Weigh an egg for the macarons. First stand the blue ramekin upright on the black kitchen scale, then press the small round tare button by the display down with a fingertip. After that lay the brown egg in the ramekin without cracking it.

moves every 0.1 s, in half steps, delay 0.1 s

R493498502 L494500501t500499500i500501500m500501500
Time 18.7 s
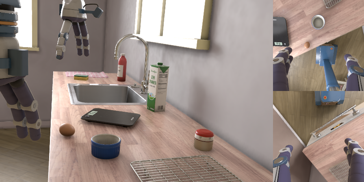C512 R456541335500600500523500597126t500425646i512574647m488574647e375457354 L455518451500600500477500403126t500575645i512426647m488426647e374434470

R497496500 L506512499t500488500i500512500m500512500
L524538496i500512500m500512500
L541566494t500489500i500510500m500510500
L552584493t500496501i500502501m500502501
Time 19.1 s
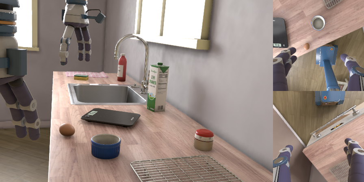C512 R456541335500600500523500597126t500425646i512574647m488574647e376458354 L459525450500600500477500403108t500563646i512438647m488438647e380438469

R496498502 L555592492t500501500i500502500m500502500
L552590493t500501499
L547590492t500499499
R490498503 L546592493t500493501i500504501m500504501
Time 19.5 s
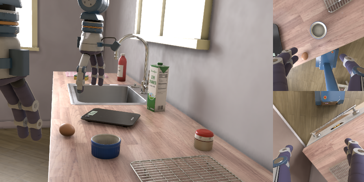C512 R457541335500600500523500597126t500425646i512574647m488574647e376458354 L470542449499600500477500403106t500563646i512440647m488440647e391446467

L545592495t500484502i500511501m500511501
L543594494t500497500i500502500m500502500
L535588495t500505499i500496499m500496499
L522576497
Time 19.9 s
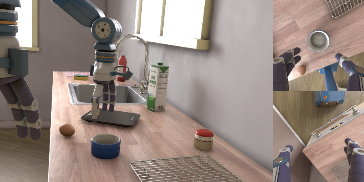C512 R457541335500600500523500597126t500425646i512574647m488574647e375457354 L480561447499600500477500403091t500554647i512446648m488446648e404461464

L510548500t500505499
L500522500
hold
hold
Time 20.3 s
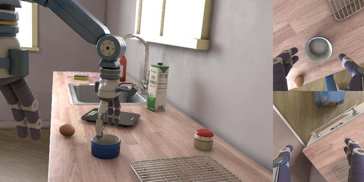C512 R456541335500600500523500597126t500425646i512574647m488574647e375457354 L483570446500600500477500403103t500561646i512440647m488440647e409470463

hold
hold
hold
L493496502
hold
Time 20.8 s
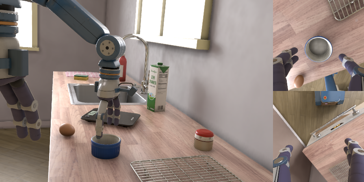C512 R457541335500600500523500597126t500425646i512574647m488574647e376458354 L483570446500600500477500403103t500561646i512440647m488440647e409470463

L493496502
hold
hold
L496518502
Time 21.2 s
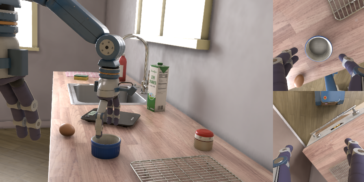C512 R456541335500600500523500597126t500425646i512574647m488574647e376458354 L483570447500600500477500403103t500561646i512440647m488440647e409469463

L496538502
L496552502
L496552502
L496542502
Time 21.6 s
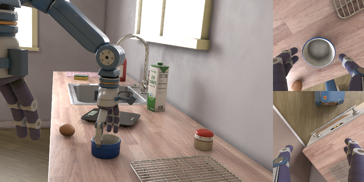C512 R457541335500600500523500597126t500425646i512574647m488574647e375457354 L483579447500600500477500403103t500561646i512440647m488440647e412475463

L494530501
L493514499
hold
hold
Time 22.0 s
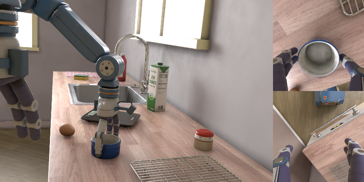C512 R456541335500600500523500597126t500425646i512574647m488574647e375457354 L483584446500600500477500403103t500561646i512440647m488440647e413478462

hold
L495498503t500493500i500505500m500505500
Lt500487500i500511500m500511500
L493498502i500511500m500511500
Li500511500m500511500
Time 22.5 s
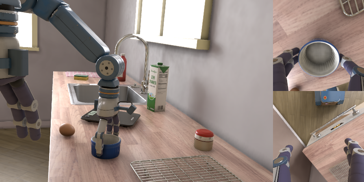C512 R456541335500600500523500597126t500425646i512574647m488574647e376458354 L483584447500600500477500403088t500552646i512447647m488447647e413478463

Lt500507500i500499500m500499500
Lt500501501i500503500m500503500
Lt500491501i500508500m500507500
Lt500481499i500515499m500516499
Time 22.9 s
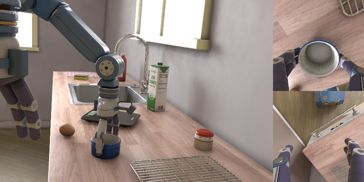C512 R456541335500600500523500597126t500425646i512574647m488574647e376458354 L483584446500600500477500403082t500552646i512452647m488452647e413478462

Li500514499
Lt500483499i500516499m500516499
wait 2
L495474509
L495452522
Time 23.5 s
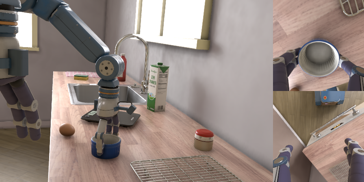C512 R456541335500600500523500597126t500425646i512574647m488574647e376458354 L483584447500600500477500403080t500550646i512453647m488453647e413477463

L495442555
L491450585
L493460605500498500500
L497472610
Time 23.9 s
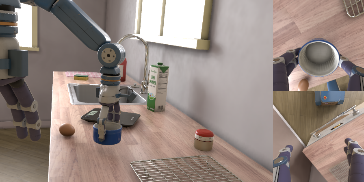C512 R456541335500600501523500597126t500425646i512574647m488574647e376458354 L483575456500600500477500403080t500550646i512453647m488453647e411471470

L497480613
L495484612
L494488613
L494490616
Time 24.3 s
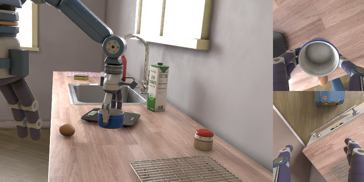C512 R457541335500600500523500597126t500425646i512574647m488574647e376458354 L483571478500600499477499403080t500550646i512453647m488453647e409468486

L493492617
L493496615
L494500616
L493504612
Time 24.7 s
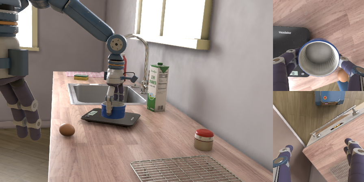C512 R456541335500600500523500597126t500425646i512574647m488574647e376458354 L484570503500600499477499403080t500550646i512453647m488453647e407472504

L490510612
L490516602
L489524575502498501500
L489526545
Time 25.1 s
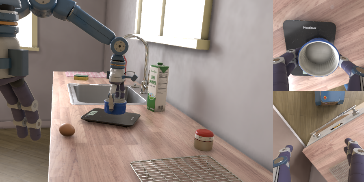C512 R456541335500600500523500597126t500425646i512574647m488574647e376458354 L484574525500600499477499403080t500550646i512453647m488453647e407481513

L489516520
L489502507
L488494503
hold
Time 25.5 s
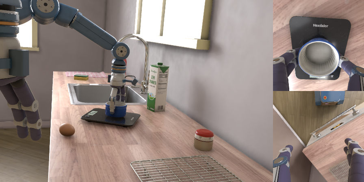C512 R457541335500600500523500597126t500425646i512574647m488574647e376457354 L484577528499600499477499403080t500550646i512453647m488453647e408483513

hold
L489498504
L488502503
L488504503
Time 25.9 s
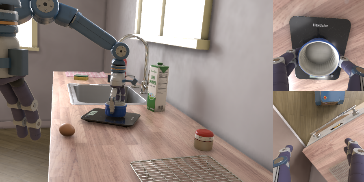C512 R456541335500600500523500597126t500425646i512574647m488574647e376458354 L484578528500600499477499403080t500550646i512453647m488453647e408484513

L488504503
L488504503
L488504503
L486494504
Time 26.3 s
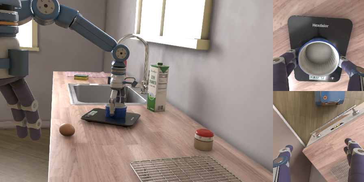C512 R456541335500600500523500597126t500425646i512574647m488574647e376457354 L484579528500600499477499403080t500550646i512453647m488453647e409485513

hold
L488494506
hold
hold
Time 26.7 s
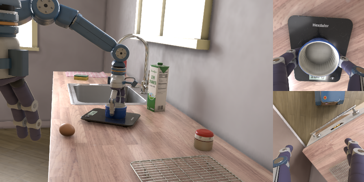C512 R457541335500600500523500597126t500425646i512574647m488574647e376458354 L484579528500600499477499403080t500550646i512453647m488453647e409484513

hold
Lt500490500i500509500m500509500
Lt500498500i500502500m500502500
Lt500502500i500498500m500498500
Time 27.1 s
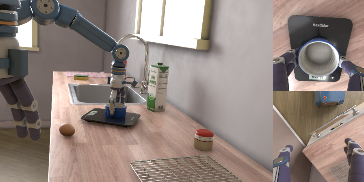C512 R456541335500600500523500597126t500425646i512574647m488574647e376458354 L484579528500600499477499403080t500550646i512453647m488453647e409484513

Lt500504500i500496500m500496500
Lt500507500i500491500m500491500
Lt500509500i500490500m500490500
Lt500504500i500493500m500493500
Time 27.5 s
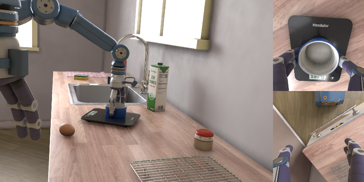C512 R456541335500600500523500597126t500425646i512574647m488574647e376458354 L484579528500600499477499403092t500556646i512447647m488447647e409484513

Li500497500m500497500
hold
hold
hold
hold
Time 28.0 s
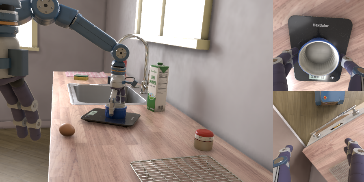C512 R456541335500600500523500597126t500425646i512574647m488574647e376458354 L484579528500600499477499403099t500559646i512442647m488442647e409484513

L488484503
L488462503
L475442508506498499500
L443434516511498499500
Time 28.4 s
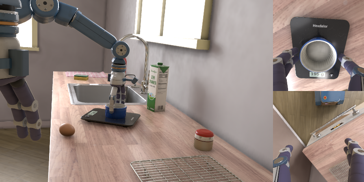C512 R457541335500600500523500597126t500425646i512574647m488574647e376458354 L484575528500600499477499403099t500559646i512442647m488442647e408483513

L410446526518498497500
L385476531521498496500
L387512533522498497500
L408540526521498499500
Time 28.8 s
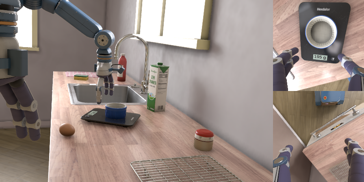C512 R456541335500600500523500597126t500425646i512574647m488574647e376458354 L466568532504599513478514404099t500559646i512442647m488442647e388470531

L437546518516498500500
L463528511509500502500
hold
hold
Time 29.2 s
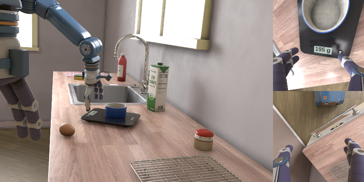C512 R457541335500600500523500597126t500425646i512574647m488574647e376458354 L460575534505598520478521405099t500559646i512442647m488442647e384473536

hold
hold
hold
hold
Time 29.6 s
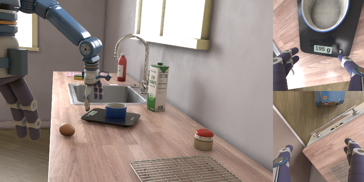C512 R456541335500600500523500597126t500425646i512574647m488574647e376458354 L459575534505598520477521405099t500559646i512442647m488442647e384473536

hold
L485496506
hold
hold
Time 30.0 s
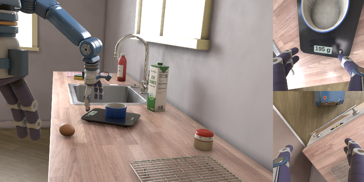C512 R456541335500600500523500597126t500425646i512574647m488574647e376458354 L459575534505598520477521405099t500559646i512442647m488442647e384473536

L485510506
L488524506
L488526506
L488518506
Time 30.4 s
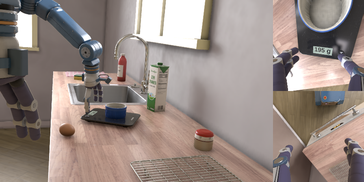C512 R456541335500600500523500597126t500425646i512574647m488574647e376458354 L460579534505598520477521405099t500559646i512442647m488442647e387474535

L486514504
L486514504500498500500
L487514507
L488506508
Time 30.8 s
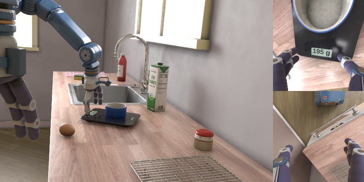C512 R456541335500600501523499597126t500425646i512574647m488574647e376457354 L459580534505598519478519404097t500557646i512442647m488442647e388475535

L488476508
L488446508t500503500
L487450507
Lt500500499
